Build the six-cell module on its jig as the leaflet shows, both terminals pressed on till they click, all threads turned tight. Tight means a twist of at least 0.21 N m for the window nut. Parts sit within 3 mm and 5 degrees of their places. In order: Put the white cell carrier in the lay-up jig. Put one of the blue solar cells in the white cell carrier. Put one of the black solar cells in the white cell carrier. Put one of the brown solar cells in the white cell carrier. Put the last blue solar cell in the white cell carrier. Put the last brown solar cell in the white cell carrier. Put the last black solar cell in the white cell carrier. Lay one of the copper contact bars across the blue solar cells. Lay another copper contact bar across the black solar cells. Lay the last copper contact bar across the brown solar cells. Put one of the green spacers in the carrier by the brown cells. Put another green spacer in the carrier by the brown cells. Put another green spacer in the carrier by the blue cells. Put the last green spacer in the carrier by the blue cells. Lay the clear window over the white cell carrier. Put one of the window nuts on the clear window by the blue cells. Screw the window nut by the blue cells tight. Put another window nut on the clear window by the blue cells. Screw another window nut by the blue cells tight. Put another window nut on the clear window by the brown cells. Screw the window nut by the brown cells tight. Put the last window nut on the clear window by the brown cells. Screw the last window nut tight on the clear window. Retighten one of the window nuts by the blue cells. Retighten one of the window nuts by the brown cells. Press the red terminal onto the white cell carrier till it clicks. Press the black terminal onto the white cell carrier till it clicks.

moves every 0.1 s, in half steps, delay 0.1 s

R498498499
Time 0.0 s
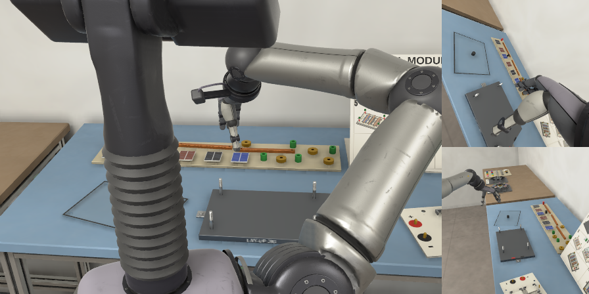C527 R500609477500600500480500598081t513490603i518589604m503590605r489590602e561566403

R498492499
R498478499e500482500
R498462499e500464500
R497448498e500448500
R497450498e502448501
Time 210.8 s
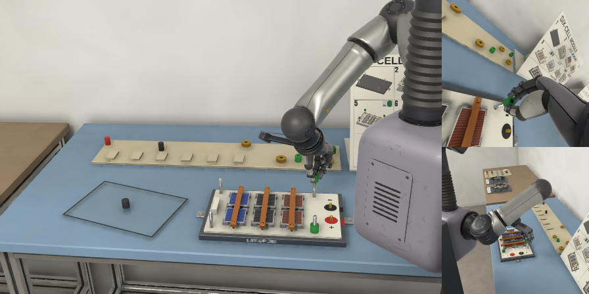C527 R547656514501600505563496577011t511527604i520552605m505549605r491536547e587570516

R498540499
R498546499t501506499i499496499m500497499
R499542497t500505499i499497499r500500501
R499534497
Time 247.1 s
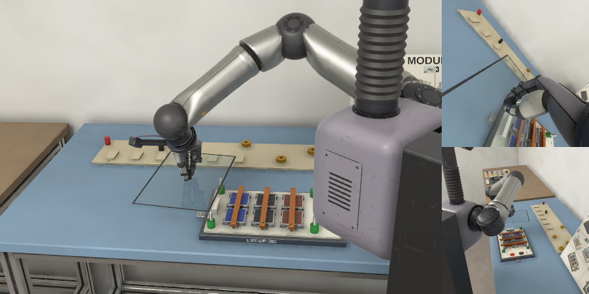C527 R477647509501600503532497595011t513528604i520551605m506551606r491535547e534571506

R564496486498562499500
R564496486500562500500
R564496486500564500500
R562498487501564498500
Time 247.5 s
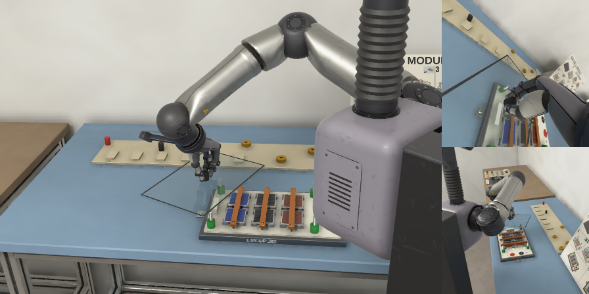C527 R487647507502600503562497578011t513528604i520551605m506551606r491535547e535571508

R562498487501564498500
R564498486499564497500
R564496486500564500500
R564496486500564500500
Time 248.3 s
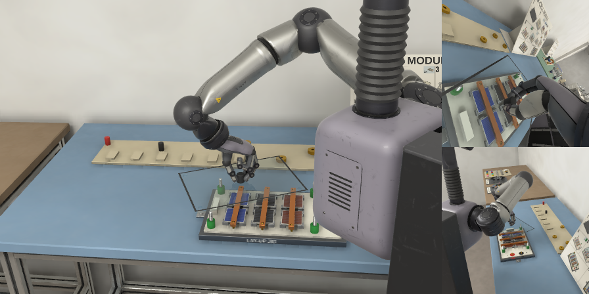C527 R506647503503600501598497521011t513528604i520551605m506551606r491535547e544571515

R558496487499556497500
R552498488501552498500
R540504491501540498500
R529510493500530500500
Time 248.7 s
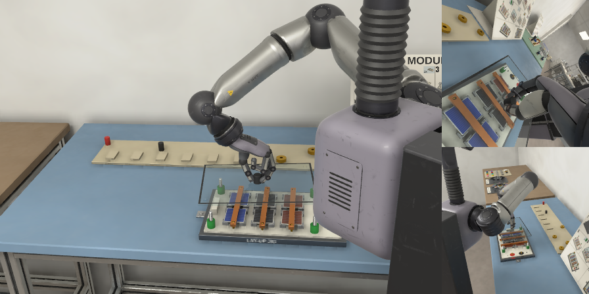C527 R515648502503600500600497492011t513528604i520551605m506551606r491535547e551570519

R516508494
hold
R502500497
hold
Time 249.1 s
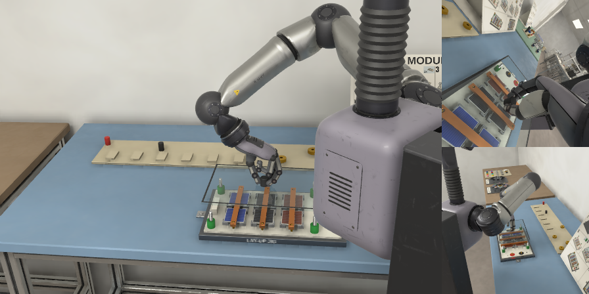C527 R517649501503600499599497485011t513528604i520551605m506551606r491535547e553571520

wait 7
R499498497
hold
hold
R499498497
hold
hold
R499514497500498500500
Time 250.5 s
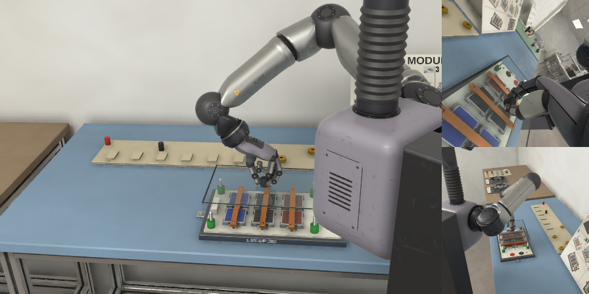C527 R517649501503600499599497485011t513528604i520551605m506551606r491535547e553571520

R499528494498496499500
R501530496498494499500
R499520497
R499512497
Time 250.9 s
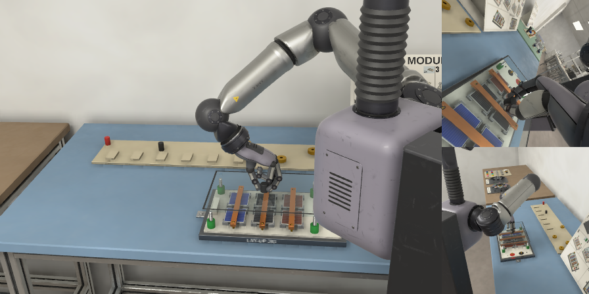C527 R517653501504600499599496487011t513528604i520551605m506551606r491535547e551573520

R499508497
R499512497
R499516497
R501514498
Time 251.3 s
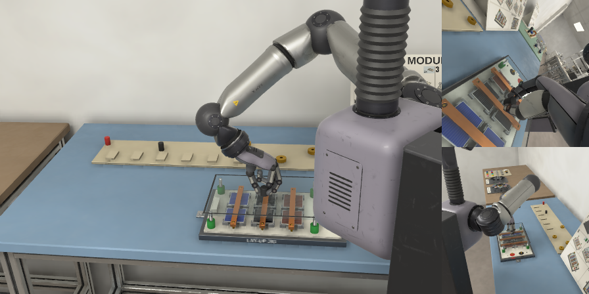C527 R517656501504600499599496488011t513528604i520551605m506551606r491535547e550574520

hold
hold
hold
hold
R499506497
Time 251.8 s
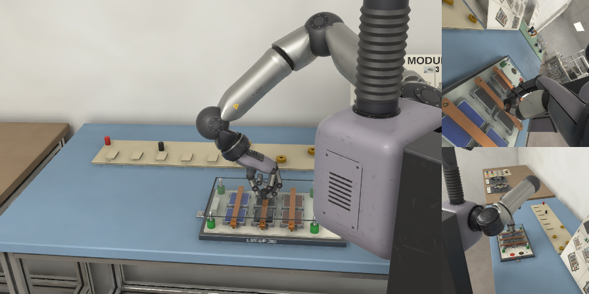C527 R517657501504600499599496488011t513528604i520551605m506551606r491535547e550575520

R499512497
R499516497t501517494m499491495r500501499
R498514499
R499510497
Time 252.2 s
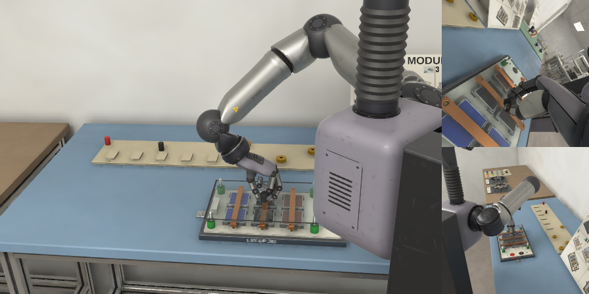C527 R517659501504600499599496488011t513528604i520551605m505550605r491536547e549576520

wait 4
Rt500509498i499495499m500496499
Rt500499500i500499500m500499500
Rt500499500i500501500m500501500
R499500497t500498500i500503500m500503500
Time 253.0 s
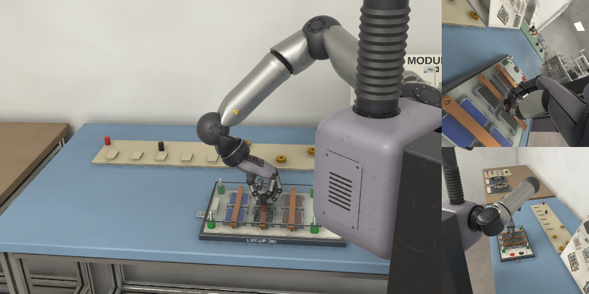C527 R517660501504600499599496488014t513525605i520552606m505551606r491536546e549577520

Rt500497500i500504500m500504500
Rt500495500i500506500m500506500r500499502
Ri500504500r500499504
Rr500499505
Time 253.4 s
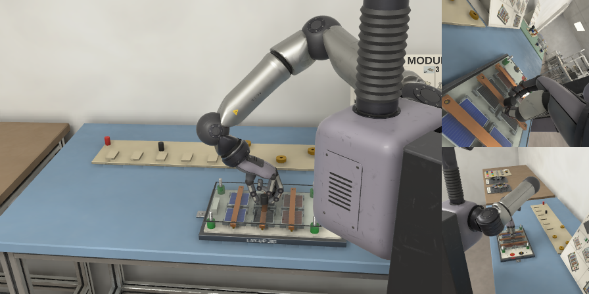C527 R517660501504600499599496488024t512521605i520558605m505557606r491535549e549577520

Rr500499505
Rr500499504
Rr500499504
hold
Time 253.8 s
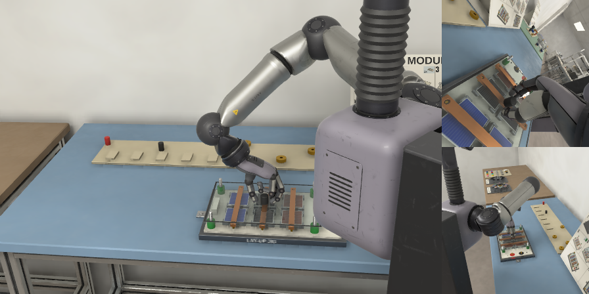C527 R517660501504600499599496488025t512520605i520558605m505558606r491534554e549577520

hold
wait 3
R500474500t500496500i500504500m500504500
R499448504500498500500
R498428530502480501500
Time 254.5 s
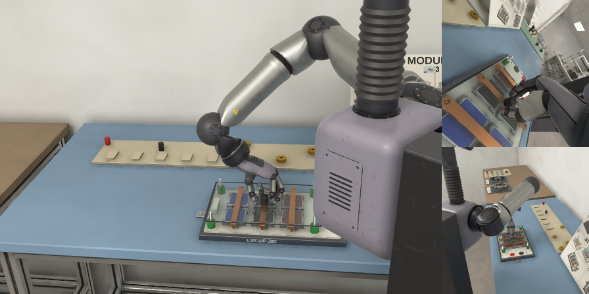C527 R517659501504600499599496488029t512519605i520560605m505560606r491534555e550575520

R496424563502456501500
R494444600502430501500
R490466627500412500500
R489486643500404500500
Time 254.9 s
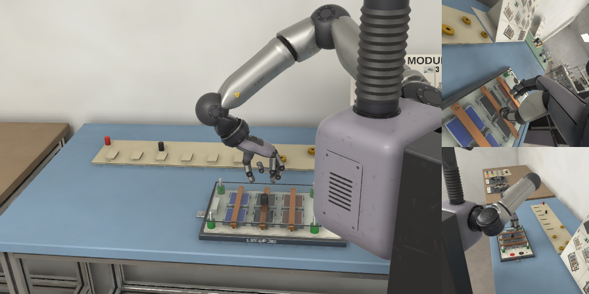C527 R516648511503600500599497511033t512517605i520562605m505562606r491534555e555570520

R488494650500398500500
R489498653502396501500
R491498654502394501500
R492498652502394501500
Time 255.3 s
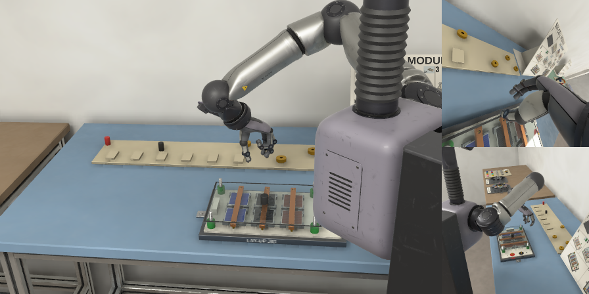C527 R514648538502600500575498566033t512516605i520562605m505562606r491534555e562569523

R489498653502394501500
R490498651502394501500
R489498653503394502500
R489498653503394502500
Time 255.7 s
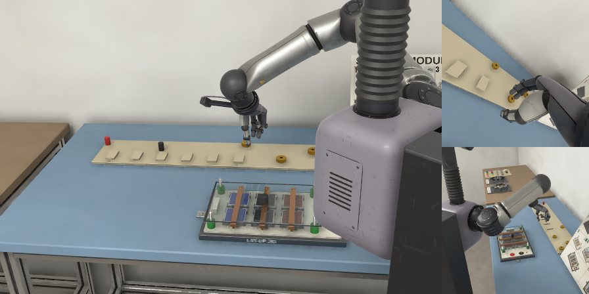C527 R513648558501600500535499594033t512516605i520562605m505562606r491534555e573571526

R490504651503396502500
R492528638502406501500
R494556618502420501500
R496574580503446502500
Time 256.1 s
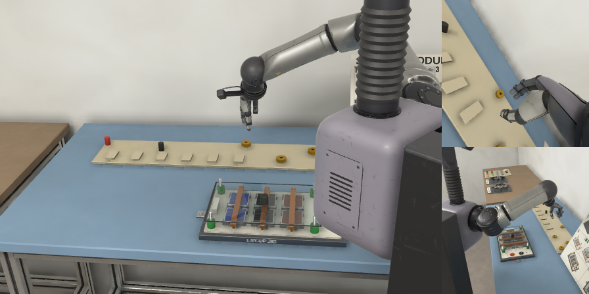C527 R511649581500600500482500598033t512516605i520562605m505562606r491534555e579578529

R498578545503468502500
R499558516
hold
hold
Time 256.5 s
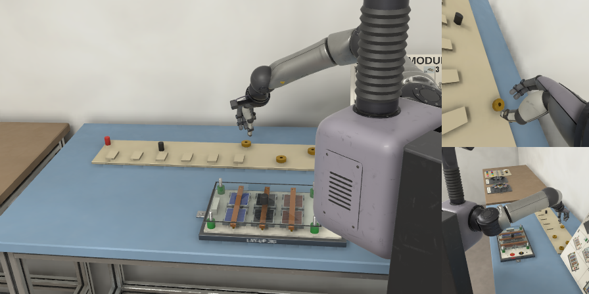C527 R511660589500600501464499593033t512516605i520562605m505562606r491534555e577584530

hold
hold
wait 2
R500508500
R500520500501502498500
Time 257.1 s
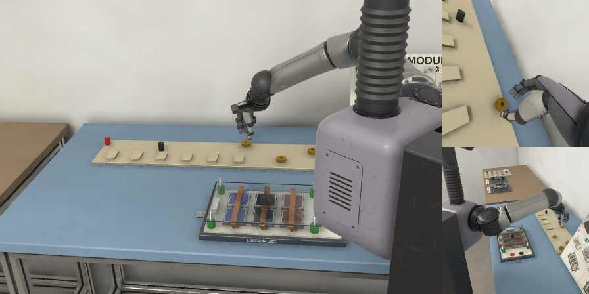C527 R511662589499600501464499593033t512516605i520562605m505562606r491534555e577585530

R497530501
R498536499
R498532499
R499524497
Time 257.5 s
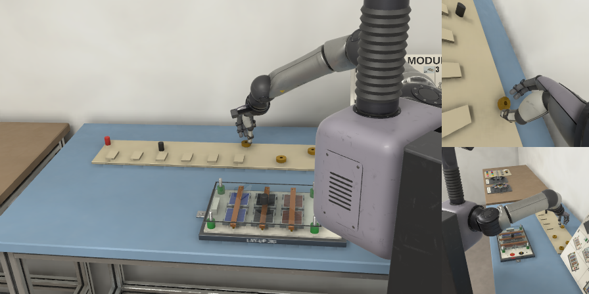C527 R511666590500600502465499594033t512516605i520562605m505562606r491534555e575587530

R499514497
hold
hold
hold
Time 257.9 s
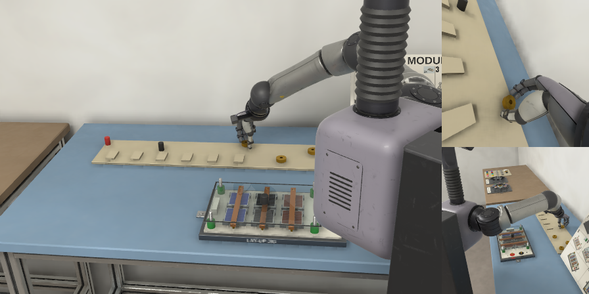C527 R511669590500600502465498594033t512516605i520562605m505562606r491534555e574588530

hold
Rt500507500i500494500m500494500
hold
Rt500507500i500494500m500494500
Rt500501500i500494500m501494500
